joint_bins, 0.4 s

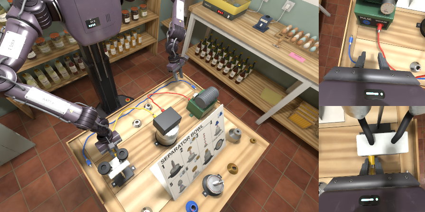R joints 69 49 -101 84 -40 -26 -64, 568 -272 51, 42 -3 -91, 1 -100 4, 16. L joints 56 73 -82 120 -53 -40 -52, 445 299 134, 44 9 -89, 11 -99 -4, 36. Torso joints 868. Base. Camera 852 -304 867, -37 41 -83, 66 74 7

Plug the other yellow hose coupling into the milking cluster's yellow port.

127 130 128 131 129 126 128 0 128 128 128 128 128 128 128 84 128 128 128 128
